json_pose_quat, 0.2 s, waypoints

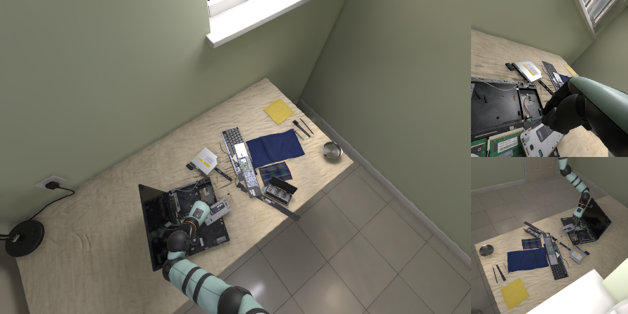R 426 32 878, 7 -10 -99, 52 -85 12, 0, tips 15 40 124, 21 53 125, 5 53 125, -12 43 55, -28 40 51. Base. Camera 246 -34 1777, 30 -22 -93, -59 -81 0
{"arm": {"position": [0.426, 0.032, 0.878], "rotation": [0.059, 0.961, 0.271, 0.020], "gripper": 0.000, "thumb": [0.015, 0.040, 0.124], "index": [0.021, 0.053, 0.125], "middle": [0.005, 0.053, 0.125], "ring": [-0.012, 0.043, 0.055], "little": [-0.028, 0.040, 0.051]}, "base": [0.000, 0.000, 0.000]}

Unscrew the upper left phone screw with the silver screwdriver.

{"arm": {"position": [0.425, 0.032, 0.876], "rotation": [0.059, 0.927, 0.369, 0.024], "thumb": [0.017, 0.056, 0.118], "index": [0.020, 0.041, 0.120], "middle": [0.005, 0.047, 0.122], "ring": [-0.012, 0.042, 0.056]}}
